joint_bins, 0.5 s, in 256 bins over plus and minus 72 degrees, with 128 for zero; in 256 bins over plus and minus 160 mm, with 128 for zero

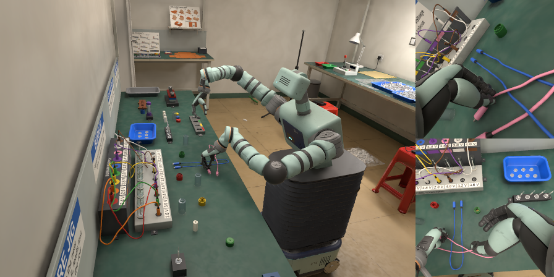R joints 141 77 -99 92 143 -83 116, 613 -164 218, -16 70 -70, 69 -42 -58, 30, tips 12 18 104, 20 61 105, 6 60 105. L joints 96 39 -61 99 78 -100 95, 620 -1 16, 0 1 -100, -97 23 0, 0, tips 13 -31 106, 21 -41 105, 5 -42 105. Torso joints 71. Base. Camera 978 1099 747, -27 -85 -45, -96 28 5

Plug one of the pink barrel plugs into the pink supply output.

128 128 128 128 128 128 128 96 128 128 128 128 128 128 128 128 128 128 128 128 128 128 128 128 68 127 142 129 129 113 129 128 116 129 128 128 128 128
